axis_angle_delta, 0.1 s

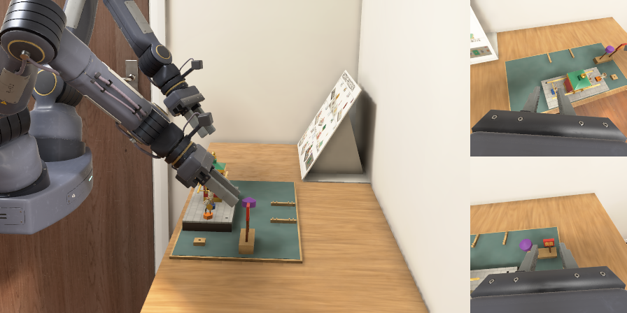R 551 -230 126, 76 -1 -65, -1 -100 0, 42. L 462 133 179, 61 -24 -75, -35 -94 1, 34. Base. Camera 627 -1510 550, -5 96 -26, 100 6 1

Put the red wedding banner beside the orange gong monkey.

right position: 0.0 0.0 0.0
left position: 0.1 2.7 -0.4; rotation: -0.15 -0.56 -0.82 1.8
base: 0.0 0.0 0.0
